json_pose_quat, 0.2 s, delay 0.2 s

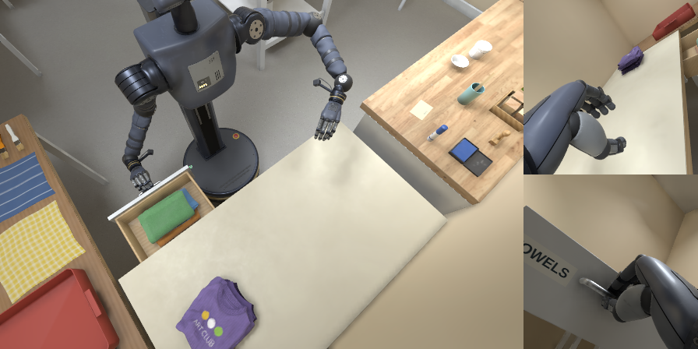R 138 -422 714, 93 -1 -36, 36 1 93, 0, tips 15 40 123, 17 50 124, 5 50 123, -12 52 121, -28 52 109. L 489 264 941, 24 -47 -85, -39 75 -53, 47, tips 15 -16 124, 21 -78 126, 4 -77 126, -13 -78 122, -28 -80 109. Base. Camera 760 -291 1839, -29 26 -92, 63 77 2
{"right": {"position": [0.138, -0.422, 0.714], "rotation": [0.406, 0.582, 0.584, 0.395], "gripper": 0.000, "thumb": [0.015, 0.040, 0.123], "index": [0.017, 0.050, 0.124], "middle": [0.005, 0.050, 0.123], "ring": [-0.012, 0.052, 0.121], "little": [-0.028, 0.052, 0.109]}, "left": {"position": [0.489, 0.264, 0.941], "rotation": [0.065, -0.228, 0.934, -0.268], "gripper": 0.047, "thumb": [0.015, -0.016, 0.124], "index": [0.021, -0.078, 0.126], "middle": [0.004, -0.077, 0.126], "ring": [-0.013, -0.078, 0.122], "little": [-0.028, -0.080, 0.109]}, "base": [0.000, 0.000, 0.000]}

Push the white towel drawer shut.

{"right": {"position": [0.179, -0.422, 0.715], "rotation": [0.400, 0.585, 0.581, 0.399], "thumb": [0.020, 0.072, 0.106], "index": [0.020, 0.036, 0.117], "middle": [0.005, 0.045, 0.121], "ring": [-0.011, 0.048, 0.120], "little": [-0.027, 0.050, 0.109]}, "left": {"position": [0.488, 0.265, 0.941], "thumb": [0.015, -0.016, 0.125], "index": [0.021, -0.077, 0.126], "ring": [-0.013, -0.078, 0.121], "little": [-0.027, -0.079, 0.109]}, "base": [0.000, 0.000, -0.001]}
